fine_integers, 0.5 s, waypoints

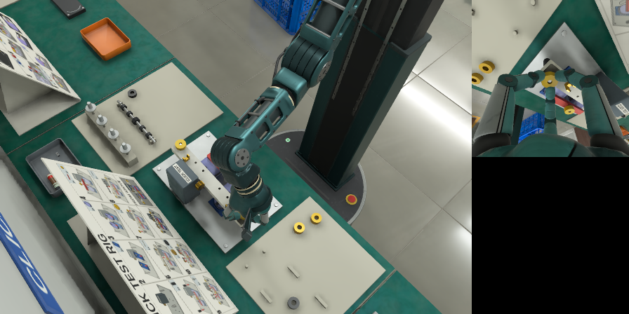R 510 132 90, 2 -11 -99, 22 -97 11, 21, tips 0 -19 151, 15 9 151, -18 10 152. Base. Camera 810 405 1051, -35 -37 -86, -76 65 3
51007,13155,9037,30131,3391,77,2141,0,-1912,15109,1526,881,15135,-1756,1014,15161,0,0,0

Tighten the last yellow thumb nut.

50815,13043,9162,28176,-11562,-566,644,0,621,13639,-1684,-625,12834,1632,-780,12663,-7,0,0
